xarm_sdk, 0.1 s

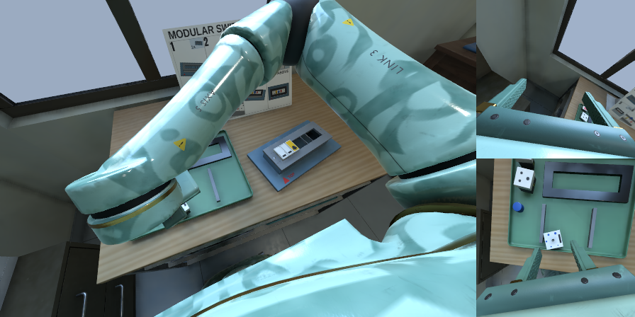R 363 62 842, 29 8 -95, 27 -96 1, 57. L 386 429 1149, 81 18 -56, 27 -96 9, 110. Base. Head -23 57. Camera 210 -26 1188, 50 -21 -84, -39 -92 0
right.set_servo_cartesian([362.9, 61.5, 842.0, 179.6, -17.7, 15.5])
right.set_gripper_position(439)
left.set_servo_cartesian([386.0, 428.8, 1149.2, 170.5, -55.4, 23.8])
left.set_gripper_position(850)
base.move(0.0, 0.0, 0.0)
head.move(-22.8, 57.4)

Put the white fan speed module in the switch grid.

right.set_servo_cartesian([365.5, 69.3, 833.5, 180.2, -17.8, 15.6])
left.set_servo_cartesian([386.3, 427.7, 1149.6, 170.5, -55.5, 23.7])
head.move(-22.7, 57.3)
